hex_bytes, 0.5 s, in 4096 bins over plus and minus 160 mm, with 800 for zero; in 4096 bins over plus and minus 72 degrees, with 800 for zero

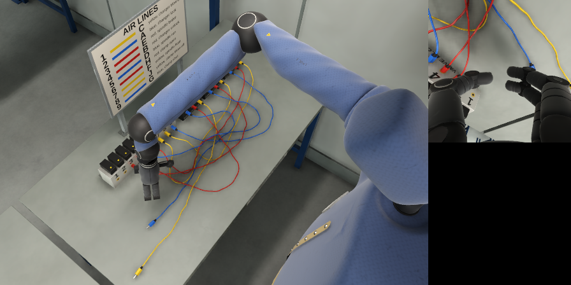R -237 1280 660, -10 99 1, 20 3 -98, 24, tips 0 -24 158, 15 22 160, -15 22 160. Base. Camera 2230, 0 83 56, 100 0 0

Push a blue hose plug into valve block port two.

82AB538677B78604FAD7B800800800800800800800800800800800800
